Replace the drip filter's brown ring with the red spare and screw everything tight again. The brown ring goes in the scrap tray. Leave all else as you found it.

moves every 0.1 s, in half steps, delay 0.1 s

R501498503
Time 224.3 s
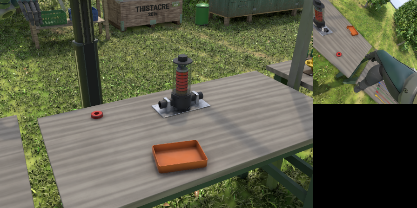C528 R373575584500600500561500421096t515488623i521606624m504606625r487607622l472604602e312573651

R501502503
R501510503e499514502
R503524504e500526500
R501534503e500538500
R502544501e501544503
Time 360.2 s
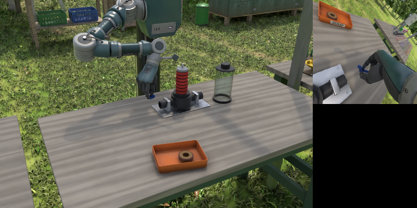C528 R495656572500600500454500411006t515531624i516560625m507544564r490541557l479541552e425603579

R559412532502478500500t501505499i501494499e562410458
R559412532502478500500t501506498i501493498r500501499l500500499e564402466
R560412530500478500500t501507498i501492497m500500499r500501498l500501499
R559414532500478500500t500504499i500496498e561382486
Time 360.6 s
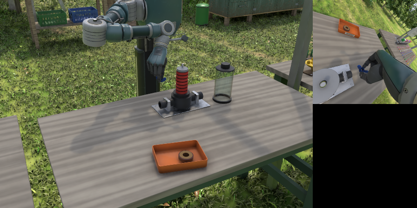C528 R508638578500600500469500405006t516531624i516559625m506545565r490542558l478541552e439584570

R563426533502476500500t500502499i500498499m500500501r500500501l501500500e565362499
R565436533500476500500t500503499l501499501e563370511
R556454530500480500500t500503500e550408515
R541470523500484500500t500504499i500496499e534436514
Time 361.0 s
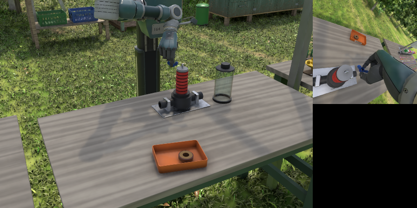C528 R521623584500600500486500401006t516531623i516560625m506545565r490542558l479541552e453559569

R522486514t500503500i500497500m500500501l500500501e515468509
Rr500500501
hold
Rt500504499i501495498m500500501
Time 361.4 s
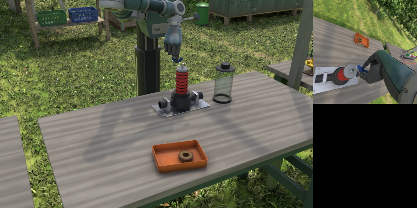C528 R525621587500600500491500400006t516531624i516560625m506544566r490542559l478541553e458550571

R506500503t500505499
R519500507i501495499
R530502513
R530504513
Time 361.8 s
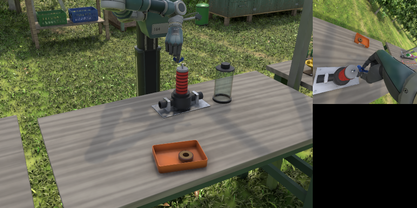C528 R527621587500600500491500400005t515532624i516560625m506544566r490542559l478541553e460550571

R523506510
R511508506
R505510505
R504508503
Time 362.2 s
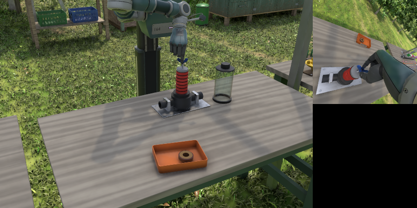C528 R531622589500600500491500400005t515531624i516560625m506544566r490542559l478541553e466551570

R504506501
hold
R501500504
R501500506
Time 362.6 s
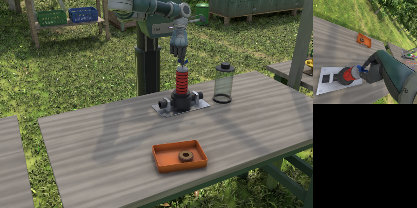C528 R531623588500600500491500400005t515531624i516560625m506544566r490542559l478541553e467552570

R501500506
R499500504
R497500504
R498500502
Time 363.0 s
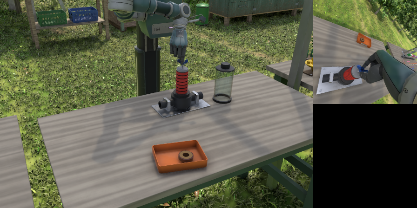C528 R531624589500600500491500400005t515532624i516560625m506544566r490542559l478541553e467552570

hold
R502498500
R502500498
R502506500
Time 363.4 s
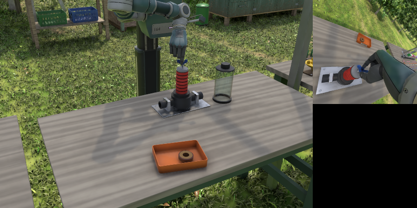C528 R531624589500600500491500400005t515532624i516560625m506544566r490542559l478541553e467552570

R501514504t501504499
R503518505
R501516504
R501510504
